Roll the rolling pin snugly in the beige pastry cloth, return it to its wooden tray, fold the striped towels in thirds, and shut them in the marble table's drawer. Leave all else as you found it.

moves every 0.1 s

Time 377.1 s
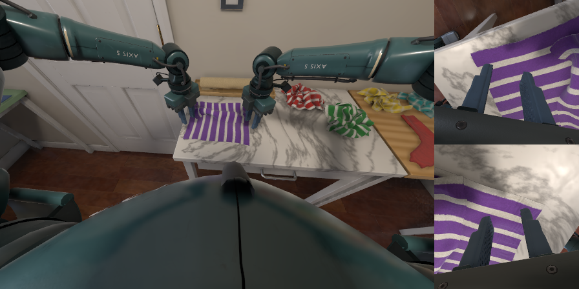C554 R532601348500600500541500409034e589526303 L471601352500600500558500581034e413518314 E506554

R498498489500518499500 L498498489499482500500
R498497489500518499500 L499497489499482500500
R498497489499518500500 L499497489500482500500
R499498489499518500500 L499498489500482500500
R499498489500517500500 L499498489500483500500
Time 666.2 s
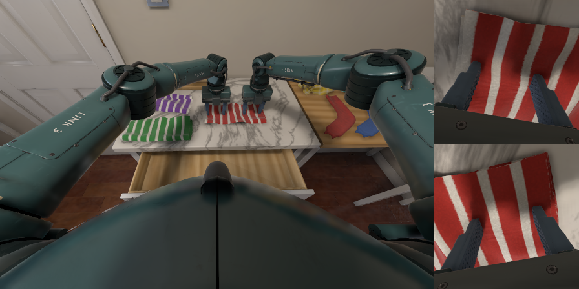C554 R541616379502600504600497504057e574538314 L497615378498600503600502504060e457545315 E500554

R501493500 L498493500
R502491500 L498491500500500499496
R509492501500500502500 L492492500500500497500
R516495502500500504497 L483495500500500496500
R521497502500501505500 L478496499500500496500
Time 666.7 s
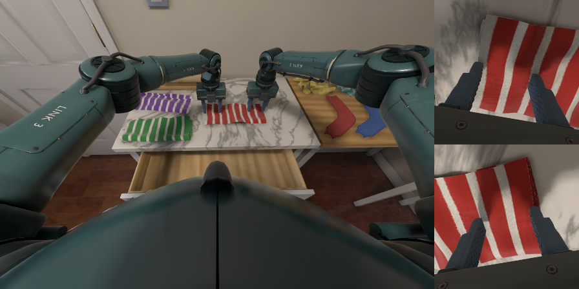C554 R546612380499600504600501504054e578536313 L492612377501600503600499504055e449541316 E500554

R519499501500500504500 L480498499500500496500
R512506501500500503500 L488505500
R504512500 L495512500500500499500
R501512500 L500512500
R500508500 L500507500
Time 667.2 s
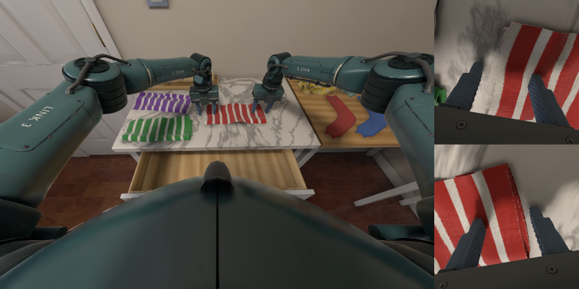C554 R550616380495600504600505504054e582539312 L487615377504600504600496504055e442542316 E500554

R500505500 L500505499
R500504500 L500505500
R500504500
hold
hold
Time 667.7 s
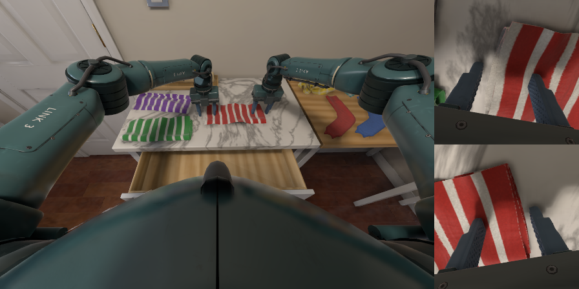C554 R550616380496600504600504504054e581540313 L487616377504600504600496504055e442543317 E500554

R499504500500500499497 L501503500500500500496
R498503500500500499494 L502503500500500501500
L504503500500500500496
R498503500500500500496 L504503501
R497503500 L502503501500500499497
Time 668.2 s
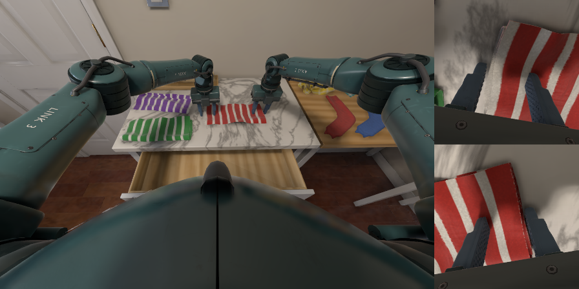C554 R549616380497600504600503504044e581539313 L488616377503600504600497504045e443543317 E500554

R498503500499500500497 L503503500500500499494
R498503500 L503503500500500499495
R498503500500500501496 L503503500500500499494
R498503500 L503503500
R499503500500500500497 L503503500500500499497
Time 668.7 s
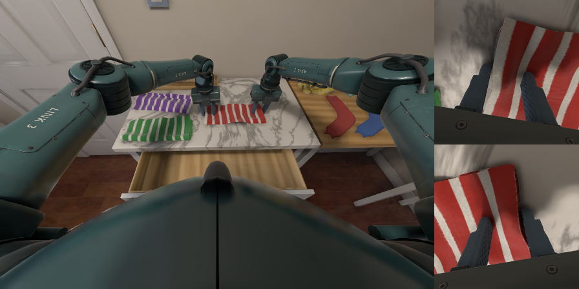C554 R548616380495600504600505504037e581540313 L489616378504600504600496504037e444543317 E500554

R498503499 L504503500
R498503499
L503503500
R499503500
hold
hold
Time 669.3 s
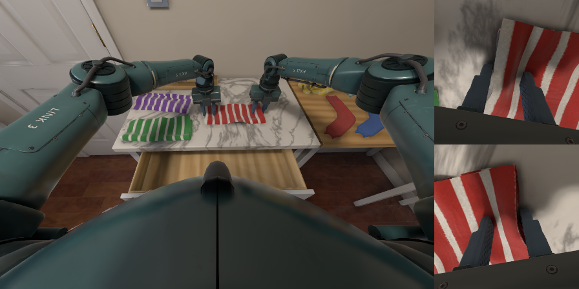C554 R548616380495600504600504504034e580540313 L489616378504600504600496504034e444543317 E500554

R499503500500500501496 L503503500500500499495
R498503500 L504503500500500498500
R498503500499500501496 L505503500500500498494
R497503500499500501500 L505503500499500498494
R498503500500500501496 L505503500
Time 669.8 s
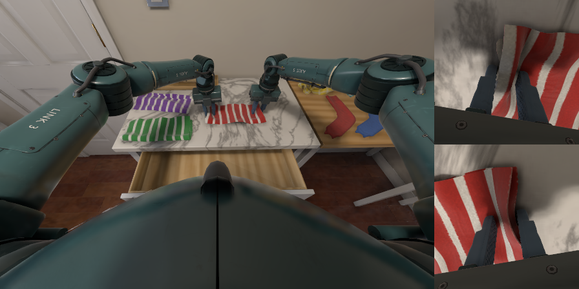C554 R547616380493600504600507504022e580540313 L490616378506600503600493505024e444544317 E500554

R497503500500500502500 L504503500500500499494
R498503500500500502496 L504503500500500498500
R497503499 L502503501500500498494
R497503499500500501494 L502502501
R497503499 L502502500500500499495
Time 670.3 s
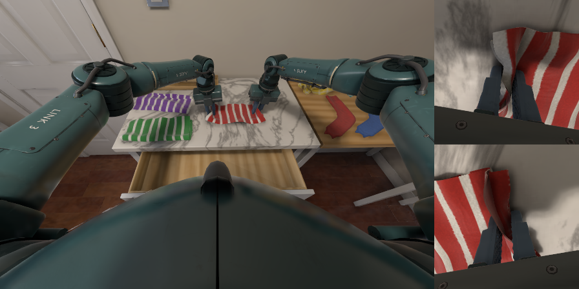C554 R545616380491599504600509504013e581540313 L492616378509600504599491504013e444544317 E500554

R497503499499500501496 L503502500
R497502499499500501500 L502502500500500499500
R497502500499500502497 L503502500
R497502500 L503502500500500499496
hold
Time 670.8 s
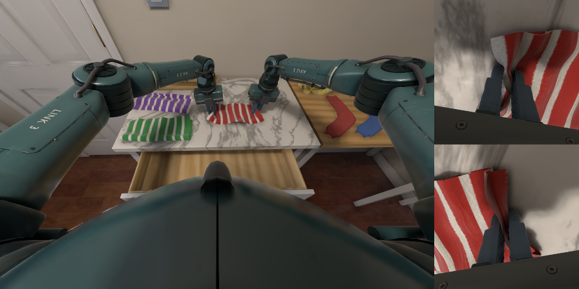C554 R544616380489599503599511504008e580541313 L493616378510599504599489505012e444544316 E500554

L501502500500500499504
R500502499500500500497
R500502499500500500504
hold
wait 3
R500498499500500500500 L501498500
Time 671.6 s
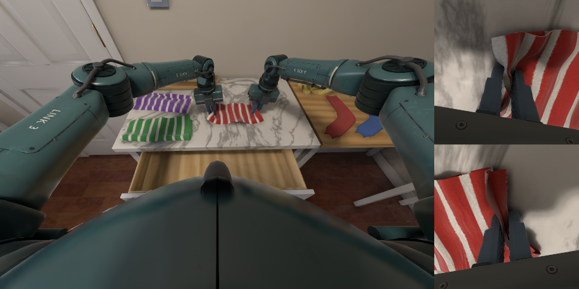C554 R544616380488599503599512504008e581541313 L493616378511599504599489505012e444544316 E500554

R500494498500500501500 L502494499
R500491498 L502490499500501499500
R500489498500500501500 L502489498
R500489498 L502489498500500498500
R501488497500500501500 L502489497e496490502
